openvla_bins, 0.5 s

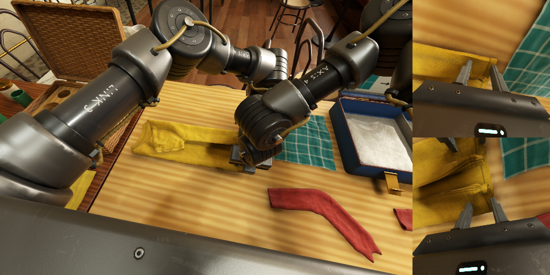R 129 89 587, 5 35 94, 98 16 -11, 41. L 153 -6 656, -2 64 77, 98 16 -11, 42. Base. Head 10 55. Camera 554, 0 -57 -82

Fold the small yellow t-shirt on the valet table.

128 129 132 128 128 128 96 128 130 131 128 128 128 97 128 128 128 128 128
